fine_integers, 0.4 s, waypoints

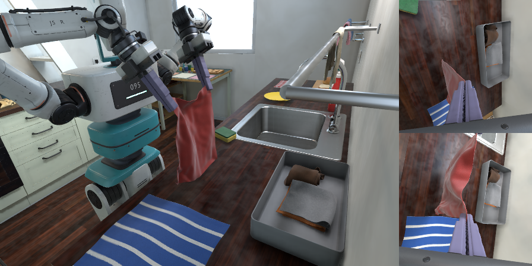R 405 -102 1230, 45 26 -86, 88 3 47, 2. L 396 107 1229, 46 -19 -87, 88 3 47, 2. Base. Camera 823 -566 1444, -52 73 -44, 83 55 -6
40506,-10212,123029,19321,21317,7619,190,39597,10742,122897,18869,18554,2800,186,0,0,0

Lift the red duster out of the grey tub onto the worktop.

40501,-10211,123038,19299,21327,7630,18,39595,10751,122900,18855,18568,2795,8,-8,-7,3
